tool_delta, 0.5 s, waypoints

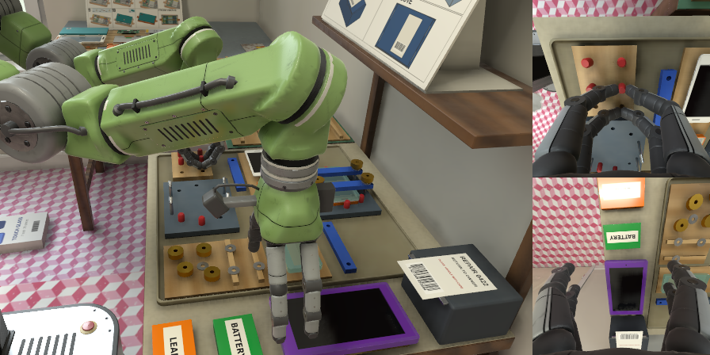R 37 392 403, 1 100 0, -21 0 98, 126, tips 18 -74 147, 18 74 147, -18 74 147, -18 -74 147. L -116 477 844, 1 100 0, 98 -1 17, 6, tips 18 12 145, 18 -10 145, -18 -5 143, -18 5 143. Base. Camera 512, 3 52 85, 100 -5 0

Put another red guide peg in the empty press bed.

R500500500500501500500m500500500 L446507470500501500494t500487494i500520490m500514493r500487493 B500500500
